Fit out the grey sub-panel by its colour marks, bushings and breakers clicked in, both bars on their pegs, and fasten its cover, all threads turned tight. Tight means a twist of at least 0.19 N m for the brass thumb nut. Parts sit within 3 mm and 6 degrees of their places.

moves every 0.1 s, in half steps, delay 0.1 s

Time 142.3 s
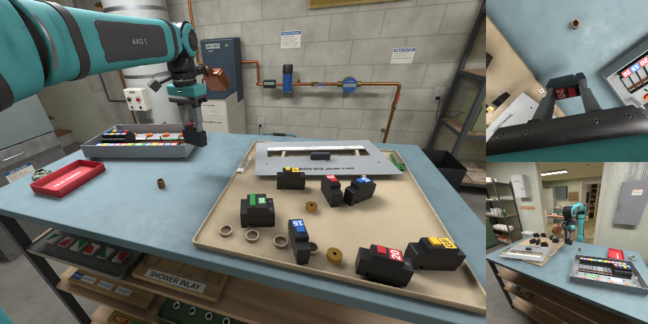C529 R457557409500600499421501561044

R388498581502548500500
R388498581500548500500
R388498579500546502500
R390498579500546502500
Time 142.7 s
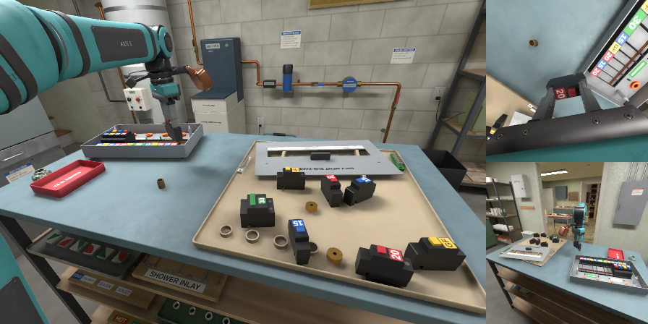C529 R436557424501600500442501582044

R390498579500546502500
R390498579500546500500
R388498579500546500500
R388498579502546500500
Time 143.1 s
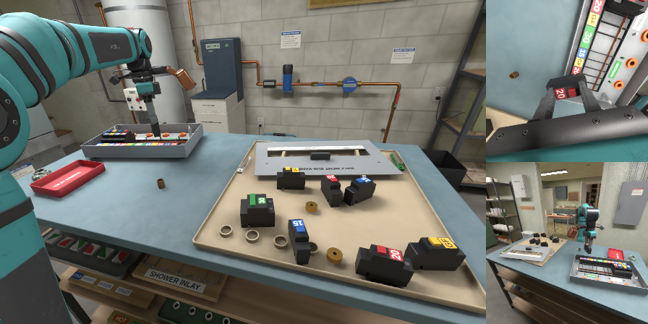C529 R417557438500600499468501595044

R390498579502546502500
R390500579500544502500
R392502579500540502500
R398510574500532500500
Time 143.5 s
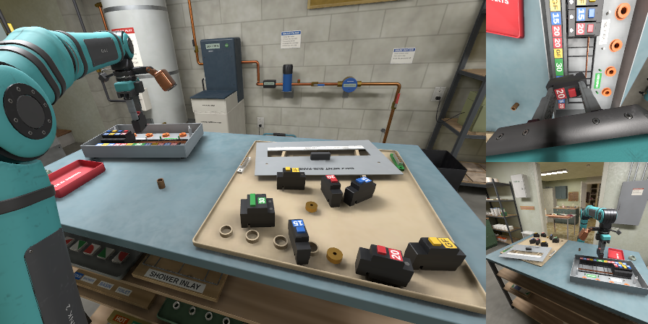C529 R397558453500600500496500600044

R407518566500526500500
R433524545500518502500
R460524525500512502500
R485516507
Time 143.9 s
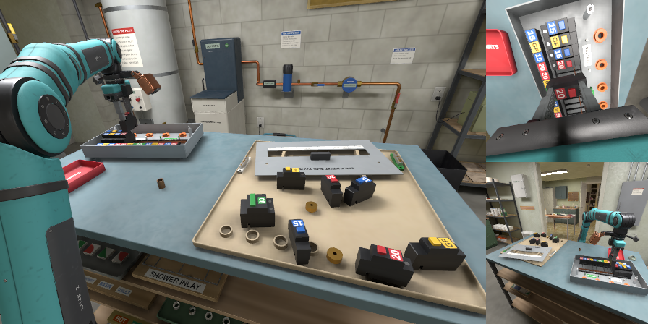C529 R381562464500600499511501599044

hold
hold
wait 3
R502496496
R504496494
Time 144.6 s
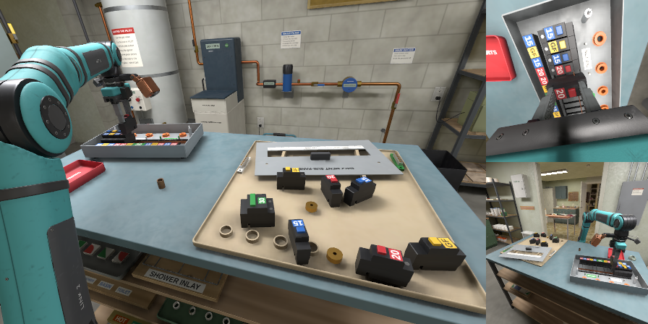C529 R380563465500600499513501599044

hold
hold
hold
R500510498
R500526498
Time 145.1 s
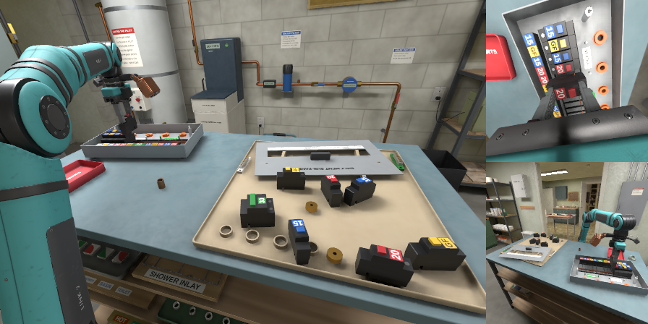C529 R380563464500600499513501599044

R500550498
R500562498
R500558498
R500544498
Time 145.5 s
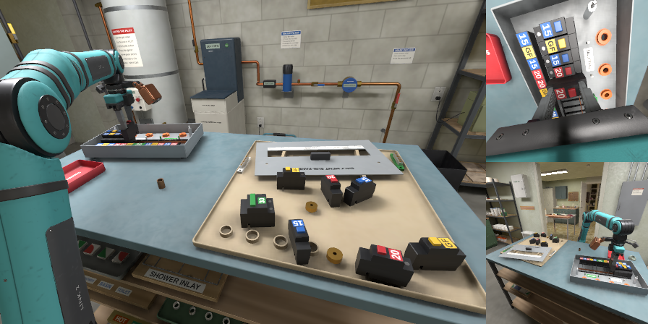C529 R380571465500600499513501599044

R500532496
R500528496
R500530496
R500532498
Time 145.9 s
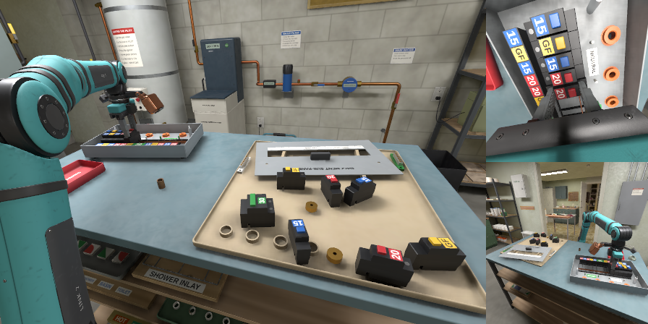C529 R380579465500600499513501599044

R500538498
R500546500
R500548500
R500544498
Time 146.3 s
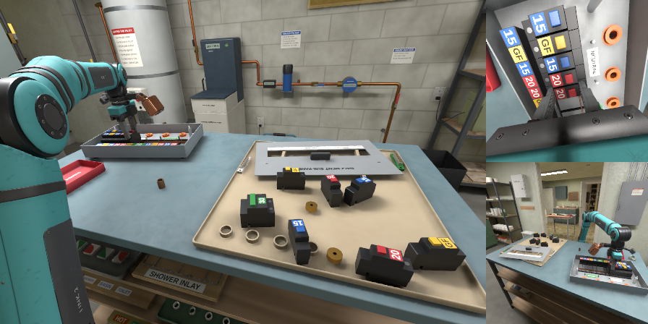C529 R380580464500600501513500599044

R500530498
R500514498
R500502498
R500492498
hold
R500490498
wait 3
R500492496498500500510
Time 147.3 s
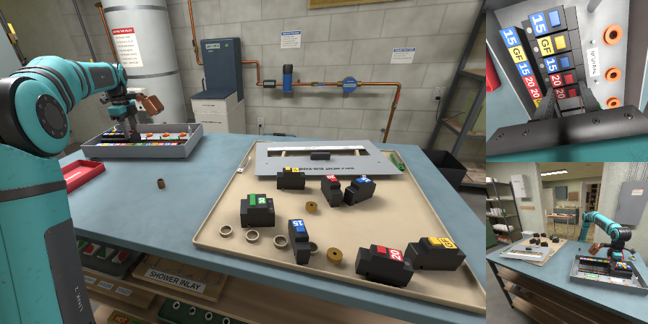C529 R380580465500600500513500599044

R500492496498500500509
hold
hold
R502484498
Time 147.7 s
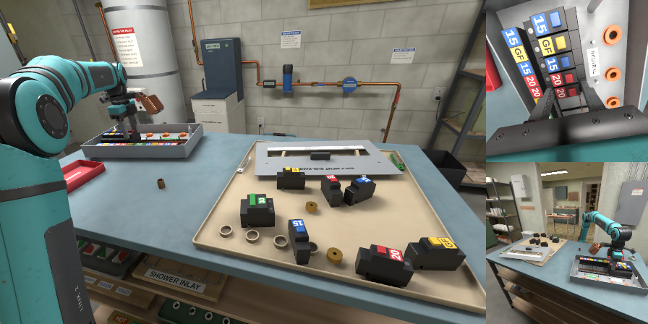C529 R380579464500600500513500599053

R504464496
R521446486500498500500
R550442468502496500500
R582452449502492500500
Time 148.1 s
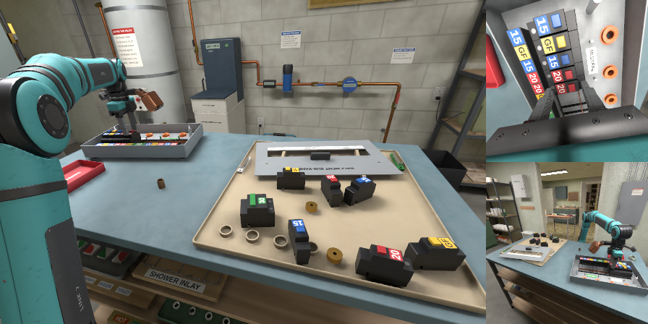C529 R381575464500600499512501599053

R605468433500488500500
R615484429500484500500
R619494428500478500500
R619496426500474500500
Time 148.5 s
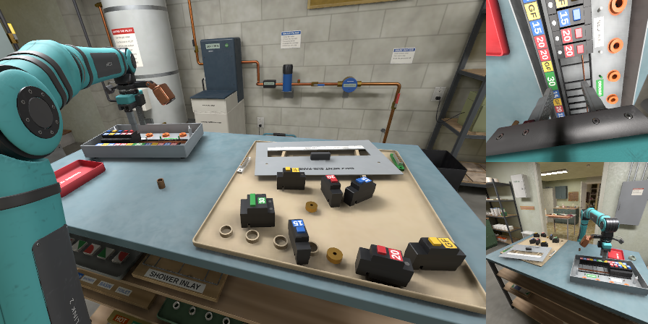C529 R398569454500600500506500600053

R619496426500468498500
R619496426500462498500
R619498426500458498500
R619498426500456498500
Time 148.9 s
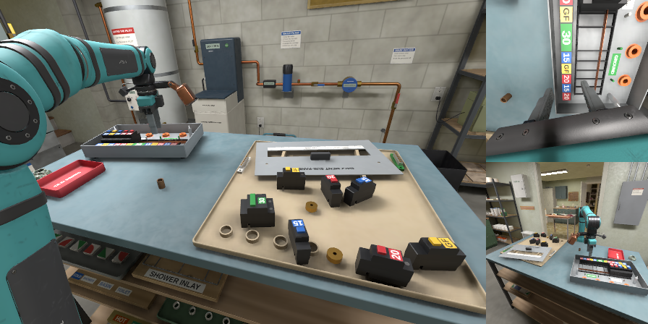C529 R419569442499600500487500599053

R619498428500454498500
R619496428502454500500
R621496428500452500500
R621496426500454500500
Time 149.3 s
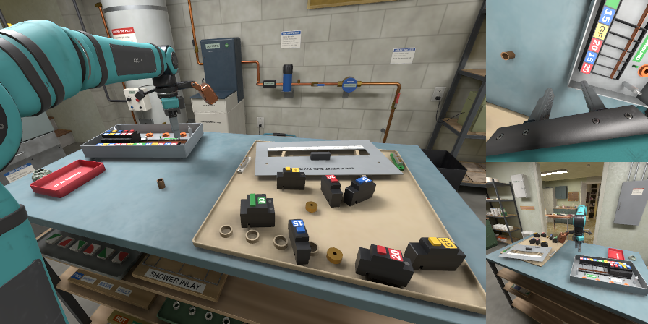C529 R440569430499600500459500591053

R619496426500454498500
R619498426500454498500
R619496426502452498500
R619498426500452498500
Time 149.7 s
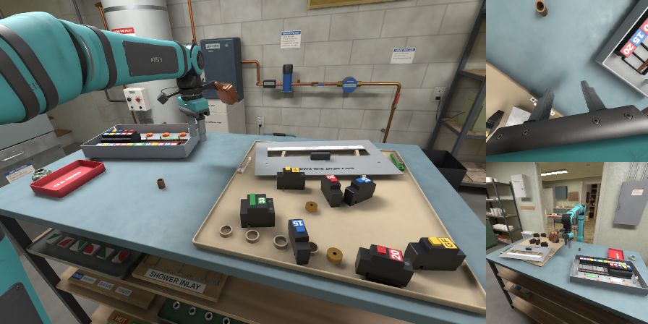C529 R462569417499600500435500576053

R619496428500454498500
R619498428500454498500
R619498428500454500500
R619498426500456500500
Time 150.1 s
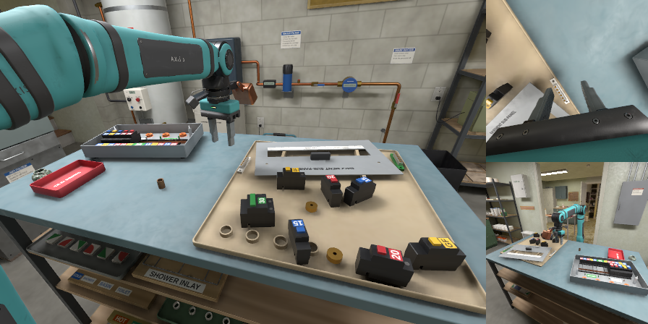C529 R483569405500600500416500554053

R619496426500458500500
R619498426500462498500
R619500428500468498500
R615506431500474498500
